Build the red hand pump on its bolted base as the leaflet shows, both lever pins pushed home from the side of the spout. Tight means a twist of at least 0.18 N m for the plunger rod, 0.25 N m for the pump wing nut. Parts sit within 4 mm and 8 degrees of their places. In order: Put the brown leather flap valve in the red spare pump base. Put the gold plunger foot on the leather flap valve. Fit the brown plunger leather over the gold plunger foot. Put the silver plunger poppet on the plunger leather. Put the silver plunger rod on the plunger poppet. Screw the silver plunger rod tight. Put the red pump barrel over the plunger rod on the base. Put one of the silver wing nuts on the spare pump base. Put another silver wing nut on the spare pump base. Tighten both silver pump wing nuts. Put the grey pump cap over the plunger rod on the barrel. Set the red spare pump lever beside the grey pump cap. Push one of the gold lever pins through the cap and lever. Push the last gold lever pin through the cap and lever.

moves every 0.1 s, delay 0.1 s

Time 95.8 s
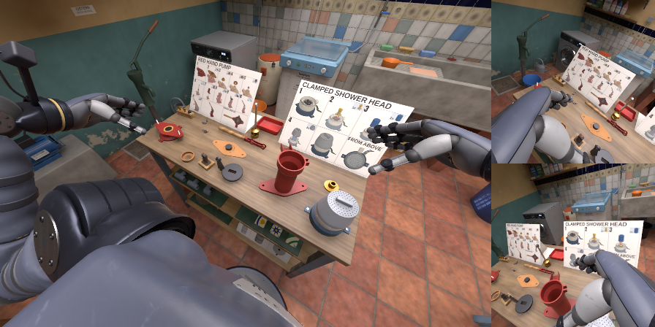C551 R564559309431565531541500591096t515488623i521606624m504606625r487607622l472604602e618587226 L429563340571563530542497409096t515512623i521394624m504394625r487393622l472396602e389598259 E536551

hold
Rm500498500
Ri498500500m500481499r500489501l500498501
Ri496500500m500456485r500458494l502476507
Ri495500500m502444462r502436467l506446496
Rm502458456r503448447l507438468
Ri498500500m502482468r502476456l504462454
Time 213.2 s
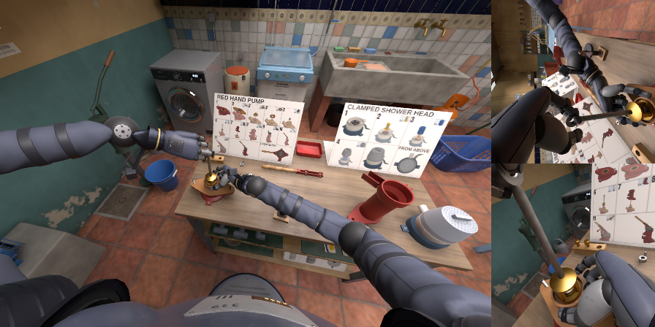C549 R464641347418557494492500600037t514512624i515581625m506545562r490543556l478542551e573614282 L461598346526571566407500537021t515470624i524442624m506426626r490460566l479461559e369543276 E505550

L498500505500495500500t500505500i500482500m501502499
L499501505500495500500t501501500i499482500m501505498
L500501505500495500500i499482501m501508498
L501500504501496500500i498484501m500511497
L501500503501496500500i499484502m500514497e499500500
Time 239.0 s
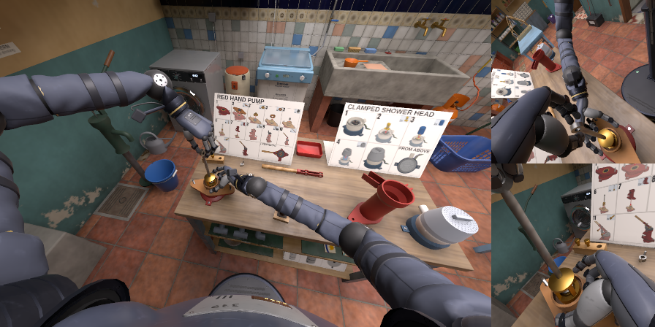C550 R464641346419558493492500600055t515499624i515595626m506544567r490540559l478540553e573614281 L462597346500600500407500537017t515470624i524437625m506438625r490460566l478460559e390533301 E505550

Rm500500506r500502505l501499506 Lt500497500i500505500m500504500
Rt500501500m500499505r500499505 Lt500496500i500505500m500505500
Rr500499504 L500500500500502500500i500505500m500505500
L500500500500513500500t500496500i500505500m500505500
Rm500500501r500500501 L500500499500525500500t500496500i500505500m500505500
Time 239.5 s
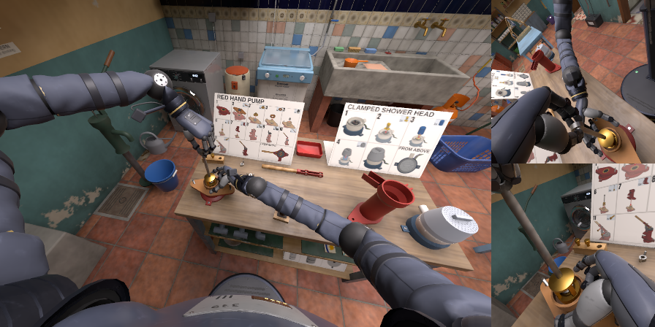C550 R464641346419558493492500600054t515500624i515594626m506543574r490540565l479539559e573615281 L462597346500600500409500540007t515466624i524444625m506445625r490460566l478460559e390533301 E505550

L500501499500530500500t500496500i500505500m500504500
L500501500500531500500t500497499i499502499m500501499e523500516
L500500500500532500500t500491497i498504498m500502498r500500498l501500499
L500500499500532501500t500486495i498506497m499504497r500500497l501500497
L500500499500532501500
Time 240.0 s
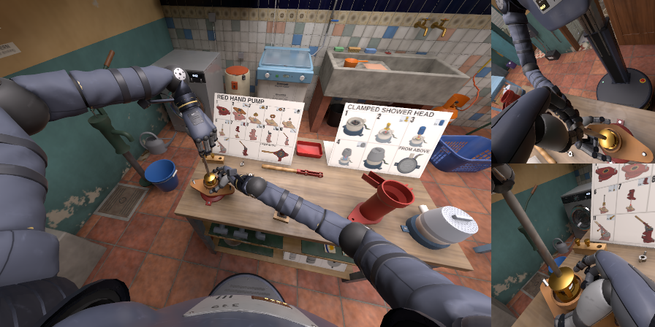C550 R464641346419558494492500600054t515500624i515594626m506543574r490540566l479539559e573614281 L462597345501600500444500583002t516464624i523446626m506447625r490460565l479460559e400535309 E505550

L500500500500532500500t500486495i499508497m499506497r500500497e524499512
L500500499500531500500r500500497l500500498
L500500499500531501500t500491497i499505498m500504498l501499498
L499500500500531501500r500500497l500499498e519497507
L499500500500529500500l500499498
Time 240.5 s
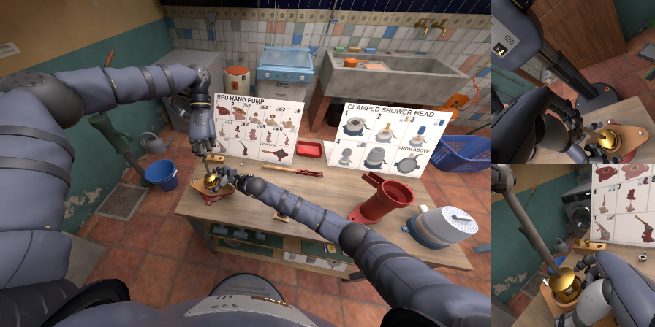C550 R464641346419558493492500600054t515500624i515594626m506543574r490540566l479539559e573615281 L462597345500600500506500600001t516463624i524446625m506448625r490460560l479460554e414535316 E505550

L500500500500519500500m500504499r500499497l500500498
hold
Ll500499498
Lr499499499
hold
hold
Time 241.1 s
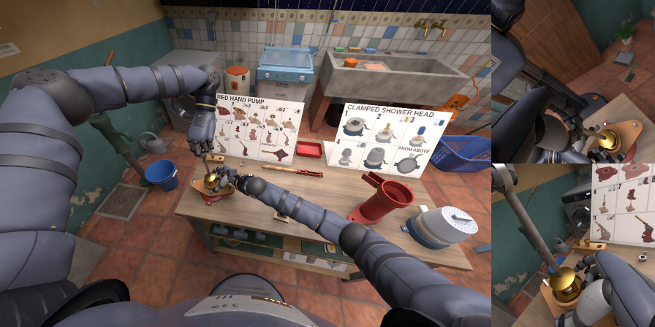C550 R464642346419558493492500600054t515500624i515594626m506543574r490540566l479539559e573615281 L462597345500600500522500598001t516463624i524446625m506448625r490458557l478458551e416535317 E505550

Lm500504498r500499499
L500500499501499500500t500496499i499503499m500502499
L500500499501497500500t500501500i500500501m499500500r500501500
L500500500500496500500t500501500i500498500m500498500r500501501
L500500500500496500500t500502500i500497500m500497500
L500500500500495500500t500503500i500495499m500496500
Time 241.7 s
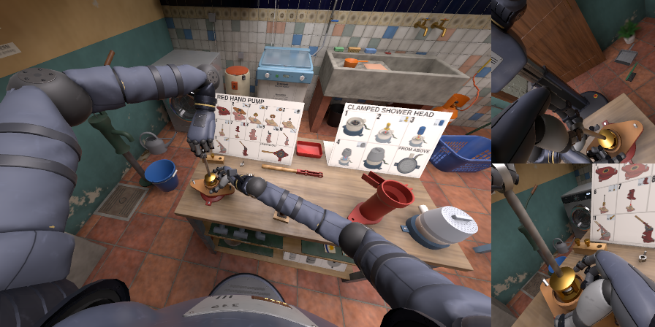C550 R464642346419558493492500600054t515500624i515594626m506543574r490540566l479539559e573615281 L462597345500600500518500598004t515465624i524446626m506446625r490459557l478458551e415535317 E505550

L500500500500495500500t500508500i500490500m500489500r500500502l500501501
L500500500500496500500t500511500i500488500m500487500r500502503l501503503
Lt500506500r500501506l501502505
Lr500500504l500501503
Lr500500503l500500502
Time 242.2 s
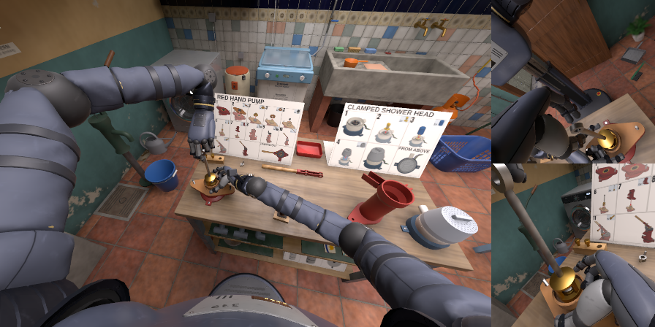C550 R464642346419558493492500600054t515500624i515594626m506543574r490540566l479539559e573615281 L462597345500600500512500599028t515475624i524432625m506432625r490460561l479461555e415536316 E505550

Lr500500502l500500502
R503498500 L500496499r500500502
R507495500 L500491499r500500502
R515490501 L505485501500497500500t500509500i500492500m500492500r500500502l500500502
R523484500 L513480503500490500500t500517500i500483500m500483500e507490500
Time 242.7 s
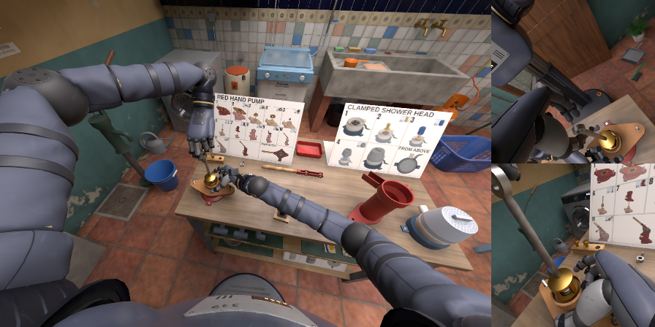C550 R467640346419558494492500600054t515500624i515594626m506543574r490540566l479539559e576614281 L462594345500600500510500599031t515476624i524430625m506430625r490460565l478461558e415534316 E505550

R531481498501500498500 L525483505501482500500t500524500i500476500m500476500e511492502
R538480492501499496500 L535492508501474499500t500526500i500474500m500474500e513498504
R543480488502499495500t500509500i500494499 L542501509501470499500t500522499i500481500m500478500e515502505
R545481486503499494500t500513500i500490499 L546505511501469499500t500514498e516504505
R545482484503499493500t500512500i500490499 L549507512501469498500i500495498e517507506
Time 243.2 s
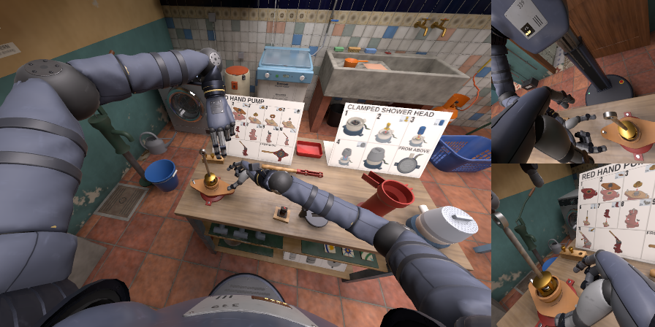C550 R485630343422563495492498600047t515504624i515590626m506543574r490540566l479539559e591608280 L478590349500600501470499595096t515508624i524397625m506397626r490460566l478461559e420532317 E505550

R546481483502498492500t500511500i500488500 L550509512502468498500i500497499e514512506
R546481483502498492500t500510500i500487500 L551510512502468499500
R546481483503499492500t500509500i500488500 L552509511501468498500
R546481483503499493500t500508500i500495500 L552507511502468498500
R546481484503499493500t501502500i500496500 L552507510502468498500e519496502
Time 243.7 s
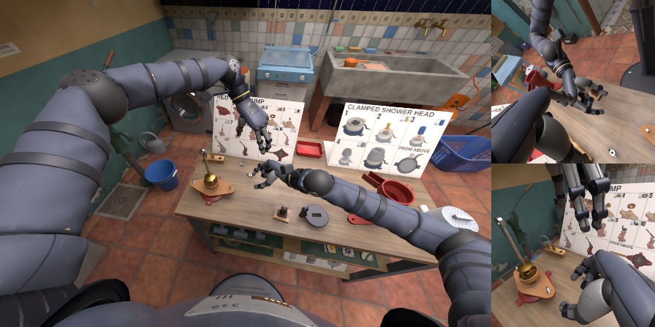C550 R510620334432573498490493599022t514521624i515572625m506543574r490540566l479539559e613595271 L505594356500600503422498563096t515512623i524395624m506394626r490460566l478461559e430537320 E505550

R546481484503498492500t501503500 L549506509502468499500e517498501
R546481483502498492500i500496500m500500499 L545505508502468499500
R545481484502499493500i500499500m500501500 L541504506502469498500
R545481484503499493500t500505499i500495499m500500499 L535503504502469498500
R545481483503499492500t499500500i499500500m500500501 L527503502502472498500e517476495
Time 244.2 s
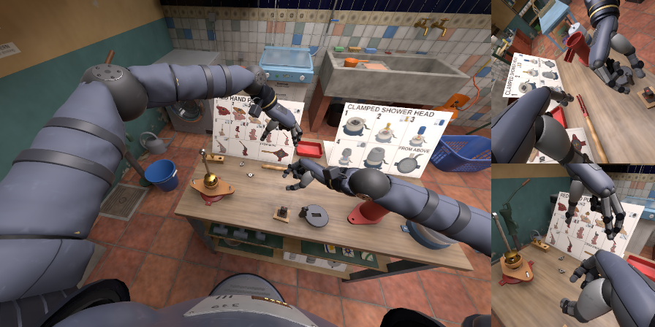C550 R538610325444583501486489598016t515525624i515569625m506544574r490540566l479539559e633571252 L531597361499600505400499503096t515512623i524394624m506394626r490460566l478461559e442533321 E505550

R545481483503499492500t500499500i500501500 L518501501502479499500e514480495
R543482484502499493500 L509500500502488499500
R539484486502499494500t500499500 L503501500501495499500
R530487490502499495500
R520492494501499496500
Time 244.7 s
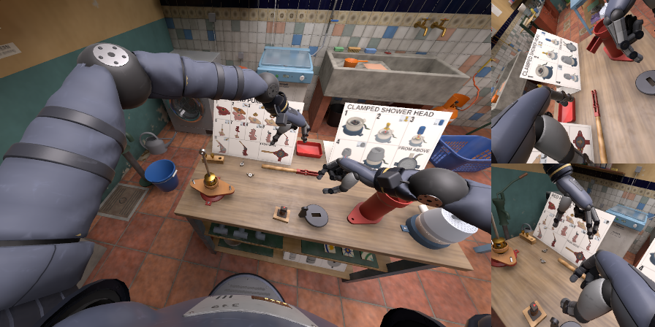C550 R558601318454589505484486598017t515524624i515570625m506543575r490540566l479539559e638554234 L536598361499600507402500482096t515512623i524394624m506394626r490460566l478461559e446528320 E505550

R511496497
R505498499 L500500500
hold
hold
hold
B500500497
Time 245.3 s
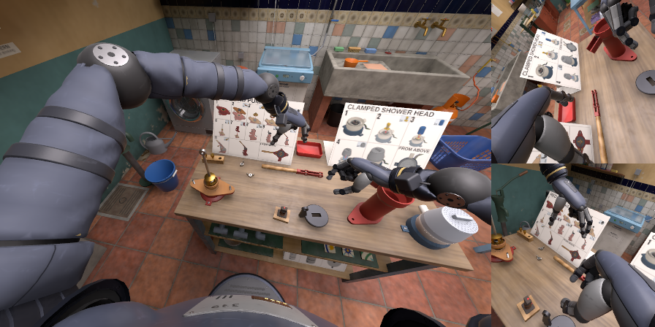C550 R563600317456590505483486598017t515524624i515570625m506543575r490540566l479539559e638549228 L536598361499600507402500482096t515512623i524394624m506394626r490460566l478461559e446528319 E505550

B501500488
B501500474
R502500499 L502500499 B502500459
B503500447
B503500438
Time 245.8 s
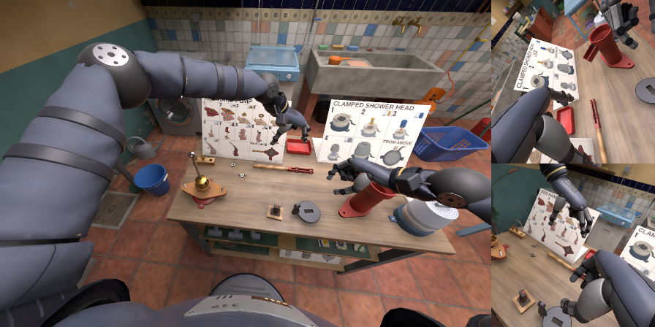C550 R563600317456590505483486598017t515524624i515570625m506543575r490540566l479539559e638549228 L537598361499600507402501482096t515512623i524394624m506394626r490460566l478461559e446528319 E505550

L501500500 B503500432
R500500499 B504500427
L500499499 B504500424
B504500424
B504500428
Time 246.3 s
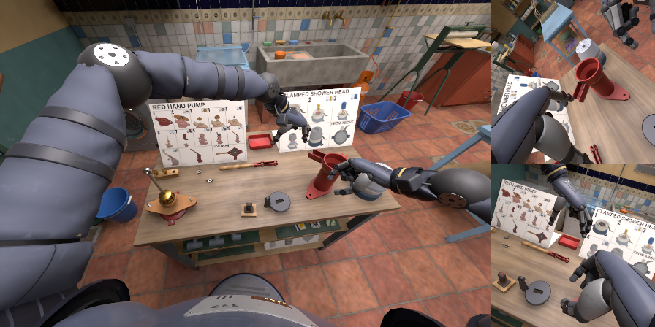C550 R563600316456590505483486598017t515524624i515570625m506543575r490540566l479539559e638549227 L537598361499600507402500482096t515512623i524394624m506394626r490460566l478461559e446528319 E505550

L500500500 B504500435
B503500443
B502500454
B502500466
R498499500 L498500500 B501500480
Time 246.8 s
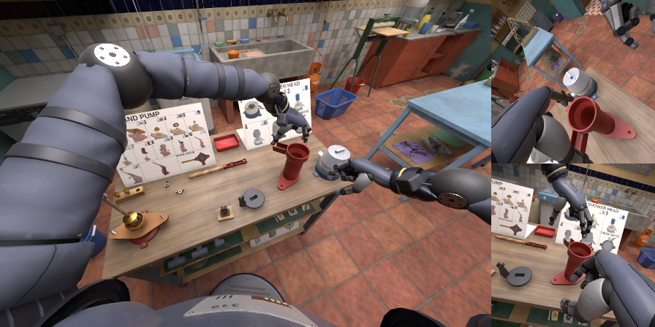C550 R563600316456590505483486598017t515524624i515570625m506543575r490540566l479539559e637549229 L537598361499600507402500482096t515512623i524394624m506394626r490460566l478461559e445528319 E505550

R498500501 L497500501500500500500
R498500501
hold
hold
hold
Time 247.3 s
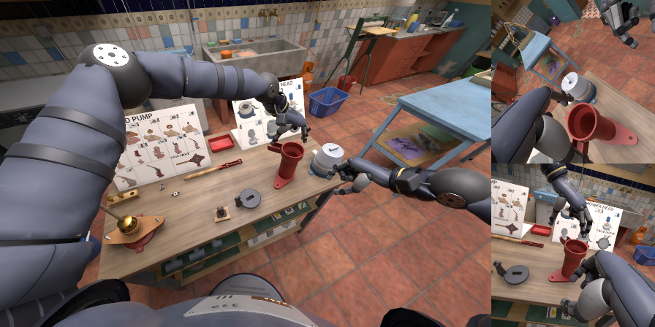C550 R563600317456590505483486598017t515524624i515570625m506543575r490540566l479539559e638549228 L536598361499600507402500482096t515512623i524394624m506394626r490460566l478461559e446528319 E505550

hold
hold
Le495513504
Le490523506
Le491529507
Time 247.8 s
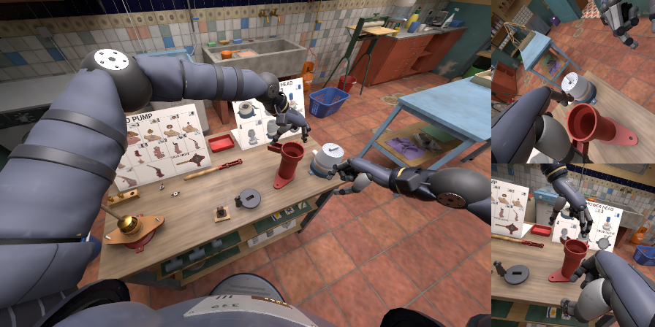C550 R563600317456590505483486598017t515524624i515570625m506543575r490540566l479539559e638549228 L536598361499600507402500483096t515512623i524394624m506394626r490460566l478461559e444533321 E505550

Le491530505
Le493532504
Le496531503
Le498532502
Le501535500
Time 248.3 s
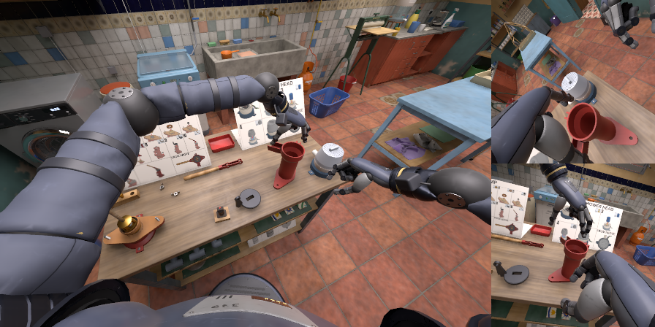C550 R563600317456590505483486598017t515524624i515570625m506543575r490540566l479539559e638549228 L536597361499600507402500482096t515512623i524394624m506394626r490460566l478461559e441549323 E505550

Le504536499
Le506535497
Le508533496
Le512531495
Le514531493
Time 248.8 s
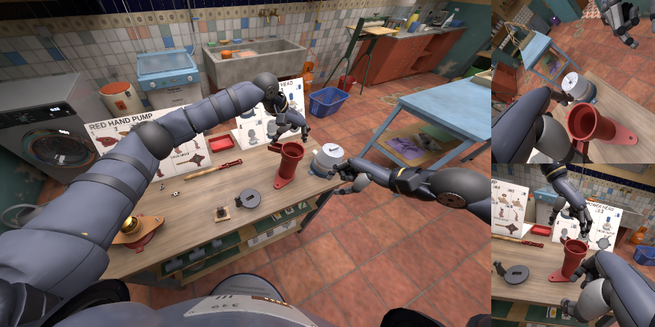C550 R563600317456590505483486598017t515524624i515570625m506543575r490540566l479539559e638549228 L536598361499600507402500482096t515512623i524394624m506394626r490460566l478461559e444567321 E505550

Le516531491
Le516526491
hold
hold
hold
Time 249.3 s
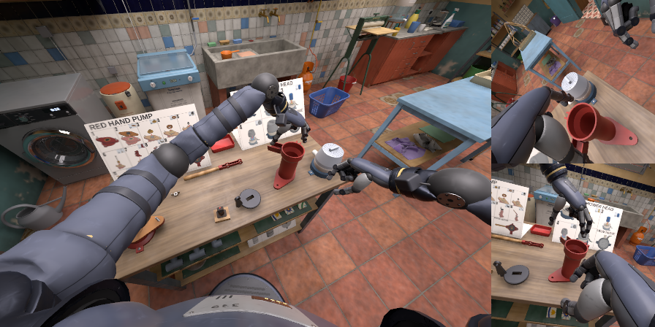C550 R563600317456590505483486598017t515524624i515570625m506543575r490540566l479539559e638549228 L536598361499600507402500482096t515512623i524394624m506394626r490460566l478461559e450578318 E505550

L502503502
L506508504
L511515508
L515522511
L518525513e515493500
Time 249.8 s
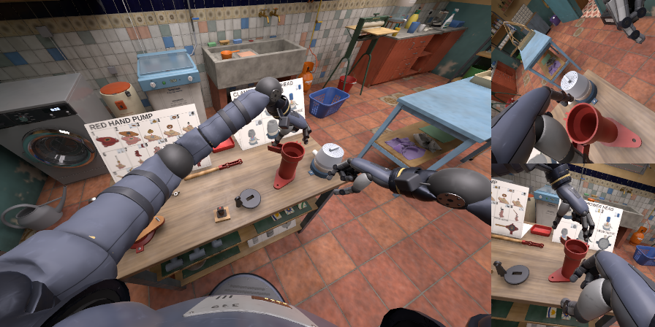C550 R563600317456590505483486598017t515524624i515570625m506543575r490540566l479539559e638549228 L540602364499600507402500482096t515512623i524394624m506394626r490460566l478461559e453578318 E505550

L517524512e512486503
L512516510501500500500e511488502
L507510506e508495500
L503504503e503496501
Le499496502
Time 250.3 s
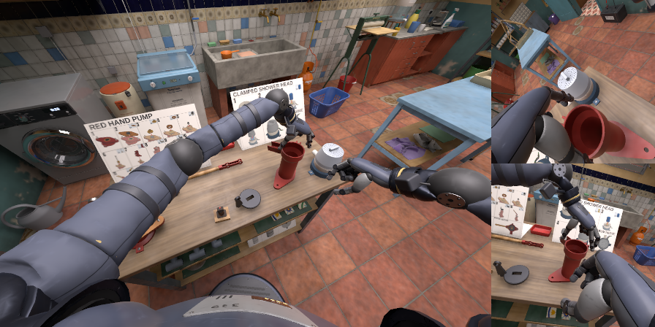C550 R563600317456590505483486598017t515524624i515570625m506543575r490540566l479539559e638549228 L546612369498600507401500483096t515512623i524394624m506394626r490460566l478461559e460574318 E505550

hold
L500500500
hold
hold
L500503500
L499507500e498499501
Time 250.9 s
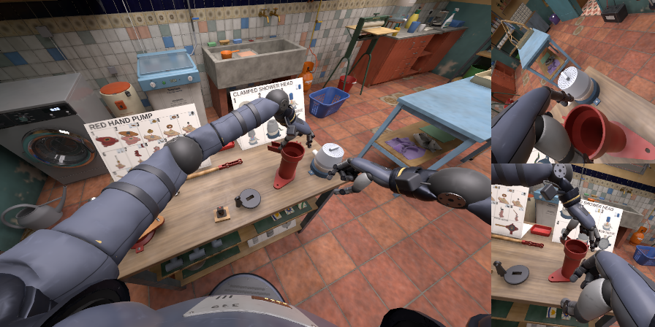C550 R563600317456590505483486598017t515524624i515570625m506543575r490540566l479539559e638549228 L547612369499600507402500483096t515512623i524394624m506394626r490460566l478461559e459572318 E505550

L499511500e498499501
L499512500e498501500
L500510499e499501500
L500508500t500491501i500504501m500504499e499498501
L500504500t500490501i500505501e499497501
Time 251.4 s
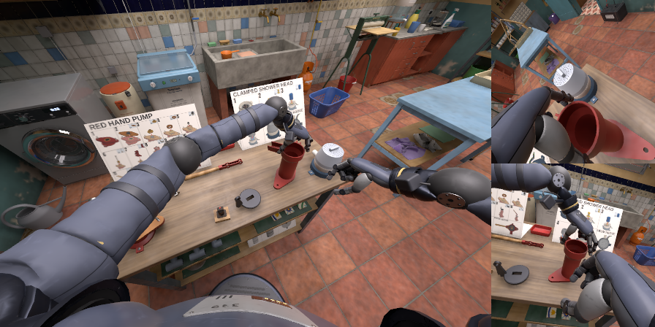C550 R563600317456590505483486598017t515524624i515570625m506543575r490540566l479539559e638549228 L546618369499600507402500483096t515510623i524395625m506395626r490460566l478461559e459572318 E505550

L499502500i500505501m500504500e499496502
Lt500499501i500505500m500506500
Li500501500
Lm500505500
Lt500496501i500501500m500501500
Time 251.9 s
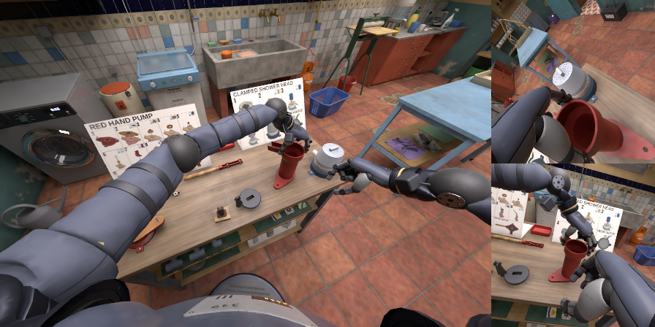C550 R563600317456590505483486598017t515524624i515570625m506543575r490540566l479539559e638549228 L546618369499600507402500483092t515508624i524400625m506402625r490460566l478461559e458571319 E505550

Lt500490502i500504501m500502501r500500499
Lt500485502i500506501m500504500r500500497l501500497
hold
Lt500488502m500505500r500500497
Li499506501r500500497l501499498
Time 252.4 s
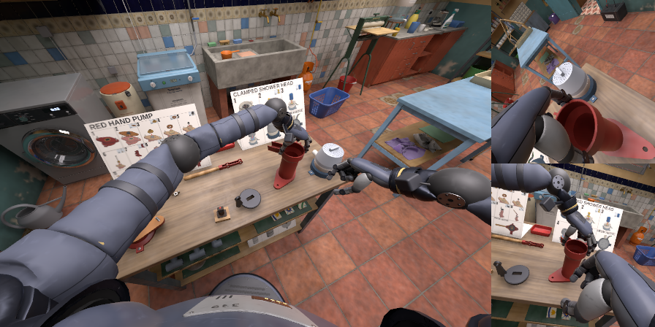C550 R563600317456590505483486598017t515524624i515570625m506543575r490540566l479539559e638549228 L546619369499600507402500483088t515505624i524402625m506402625r490460563l479461556e458571319 E505550

Ll501499498
Li499505501r500500497l500499498
hold
Li500505501r500499497l500500498
hold
Lt500485502i500507501m500507500l500499498
Lt501472501i499513502m500513500r499498499l500499499
Lt501457499i499520502m500520499e500495502
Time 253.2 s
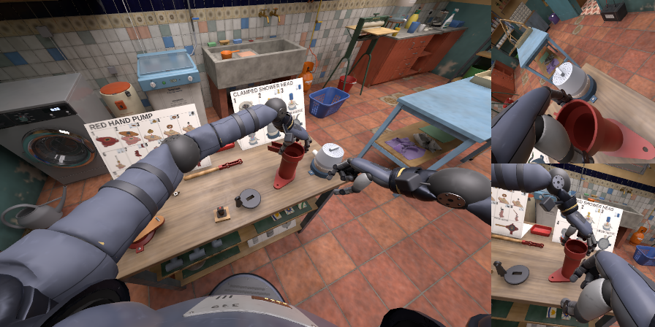C550 R563600317456590505483486598017t515524624i515570625m506543575r490540566l479539559e638549228 L546618369499600507402500483088t515505625i524402625m506402625r490459558l479459552e458571319 E505550

L501499500i499521502
Lt501459498m500520498r500499499
L501498500l500500499e500493502
L501497500t501458498e501491503
L501496500e500492502
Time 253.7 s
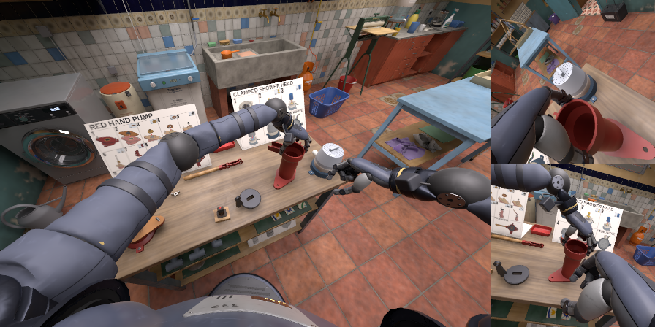C550 R563600317456590505483486598017t515524624i515570625m506543575r490540566l479539559e638549228 L546618369499600507402500483085t515503625i524403626m506403625r490457557l478459552e458569319 E505550

L501495500e501492502
hold
hold
hold
L501493500
L501491500e501491502
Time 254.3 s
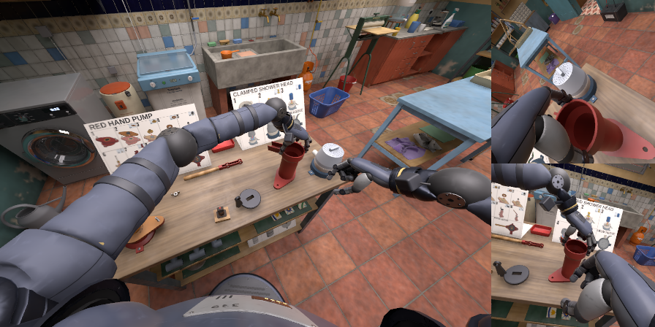C550 R563600316456590505483486598017t515524624i515570625m506543575r490540566l479539559e638549228 L546618369499600507402500483085t516503625i524403626m506403625r490457556l478459551e457567320 E505550

L501489500e499488502
L500486499e500488503
L500484498e500489502
L500484497
L499481498
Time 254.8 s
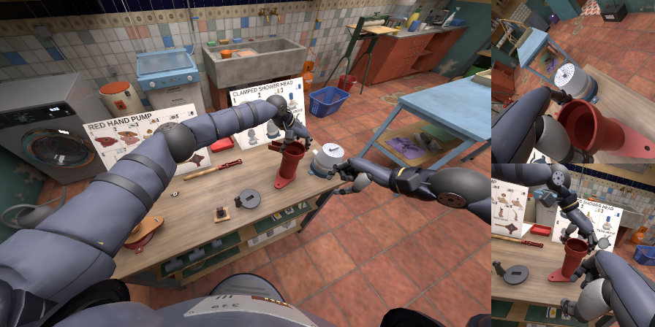C550 R563600316456590505483487598017t515524624i515570625m506543575r490540566l479539559e637549227 L546616369499600507402500483085t516503625i524402626m506402625r490457556l478459551e456564320 E505550

L499484499
L500488499
hold
hold
hold
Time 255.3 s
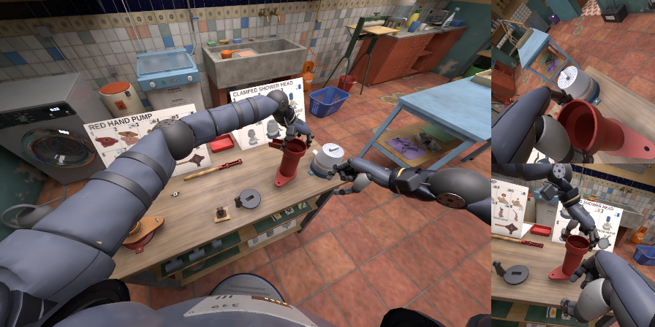C550 R563600316456590505483487598017t515524624i515570625m506543575r490540566l479539559e637549227 L546613369499600507402500483085t516503625i524402626m506402625r490457556l478459551e456562320 E505550

hold
L498492496
hold
hold
hold
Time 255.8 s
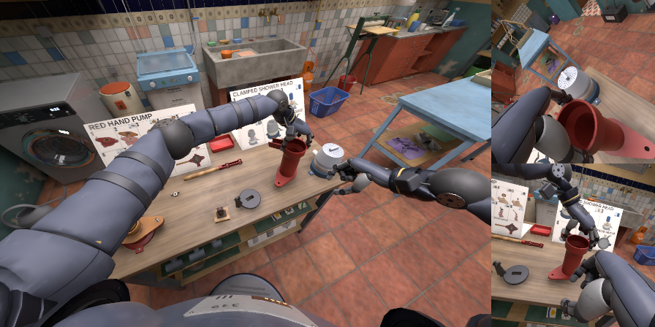C550 R563600316456590505483487598017t515524624i515570625m506543575r490540566l479539559e637549227 L546612368499600507402500483085t516503625i524402626m506402625r490457556l478459551e456562320 E505550

hold
L500492498
L499490498
L498486497500498500500
L496484496500495500500
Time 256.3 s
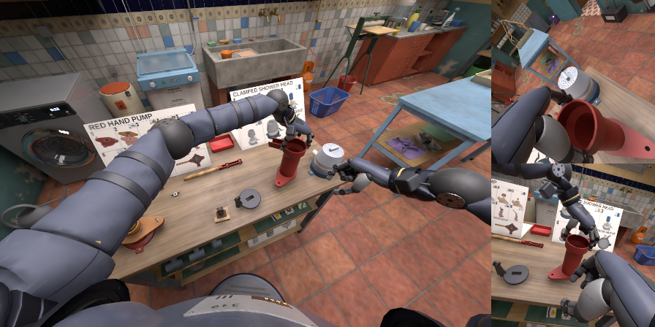C550 R563600316456590505483487598017t515524624i515570625m506543575r490540566l479539559e637549227 L546612368499600507402500483085t516503625i524402626m506402625r490457556l478459551e455562320 E505550

L494480495501493501500
L492478495501491501500
L489474494500488500500
L486470493500486500500t501460498i498522501m500521498l500499500
L482467492500484501500e479474501
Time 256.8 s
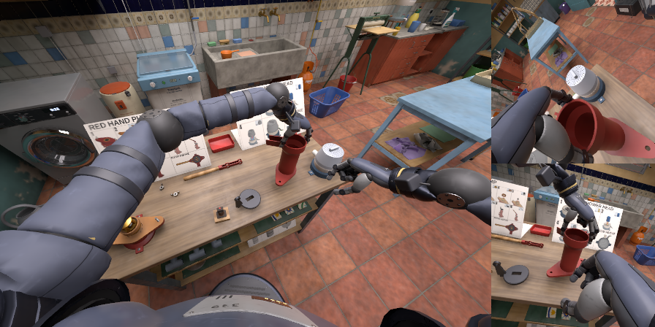C550 R563600316456590505483487598017t515524624i515570625m506543575r490540566l479539559e637549227 L542603366497600507406500466085t516503625i524402626m506402625r490457556l478459551e447554322 E505550

L479465490500482501500e477472500
L475463489500481501500e477472499
L473461489500480501500e477471497
L469460488500480501500e475471495
L467460487500481501500e474471493
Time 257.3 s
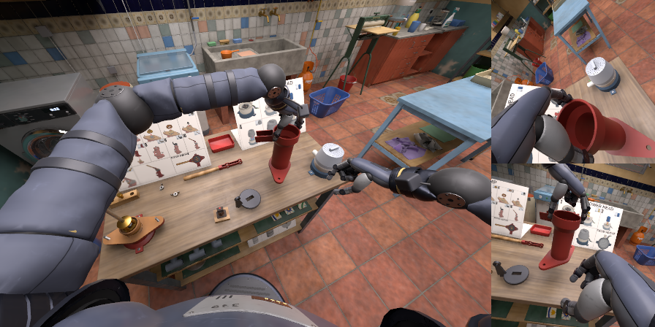C550 R563600316456590505483487598017t515524624i515570625m506543575r490540566l479539559e637549227 L530587362495600506423499436085t516503625i524402626m507403625r490457556l478458551e434540321 E505550

L465460487500481501500e476472492
L465459488500481501500e478473491
L466461488500480501500e480474490
L468463488500480501500t499460498e483475489
L470466488500481501500e486477489
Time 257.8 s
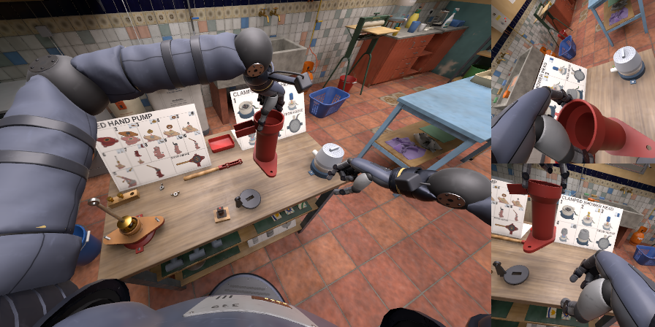C550 R563600316456590505483487598017t515524624i515570625m506543575r490540566l479539559e638549227 L512569356493600504450500413085t516503625i524402626m507403625r490457556l478458551e423528316 E505550

L471467489500481501500e488478489
L473469490500481501500e491480490
L474472491500480501500e494481491
L476474492500480502500e496482491
L478475492500481501500e498483491
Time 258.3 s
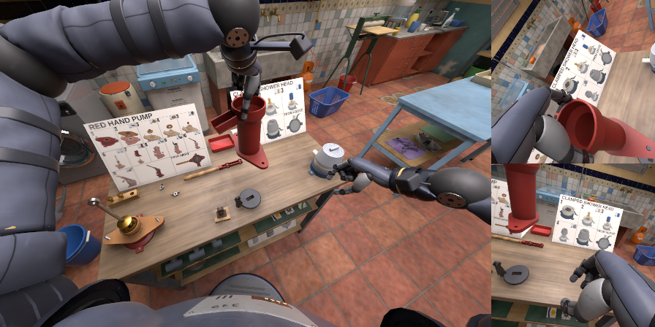C550 R563600316456590505483487598017t515524624i515570625m506543575r490540566l479539559e638549227 L498557351492600502480500402085t516503625i524402626m507403625r490457556l478458551e418520312 E505550

L480477492499481501500e499485492
L481479493499481501500e500485493
L483481493500481501500e502481491
L484482494500482501500e502477487
L487484495500484501500e503476486
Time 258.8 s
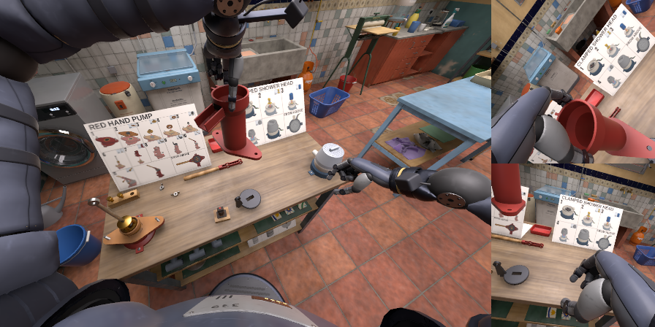C550 R563600316456590505483487598017t515524624i515570625m506543575r490540566l479539559e638549227 L487548348491600499515500401085t516503625i524402626m507403625r490457556l478458551e417512308 E505550

L490486495500486501500t501458498i498520502e504478487
L493488496500489501500e504482489
L494490497500491501500e503486491
L496491498500494501500e503488492
L498493498500496500500e502491493
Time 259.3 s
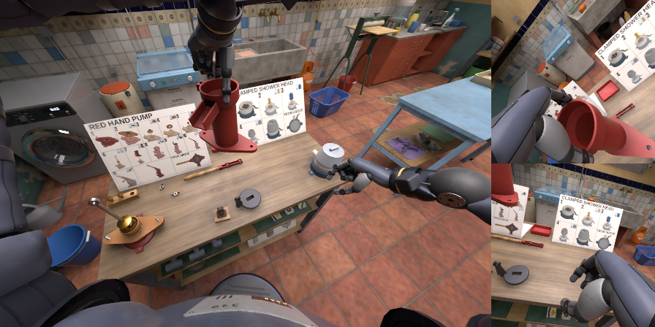C550 R563600316456590505483487598017t515524624i515570625m506543575r490540566l479539559e638549227 L482544346490599497538501408085t517502625i524402626m506402625r490457556l478458551e419502302 E505550

Le501494496
L500494497
hold
L500494498
Lt499459498i499522502
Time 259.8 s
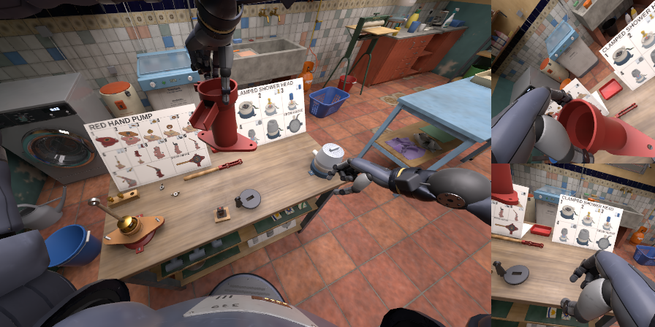C550 R563600316456590505483487598017t515524624i515570625m506543575r490540566l479539559e638549227 L481544346490599496541501409085t517502625i524402626m506402626r490457556l478458551e419500301 E505550

B500500506
B500500517
B500500530
R498499499 B500500541
L497495498 B500500551
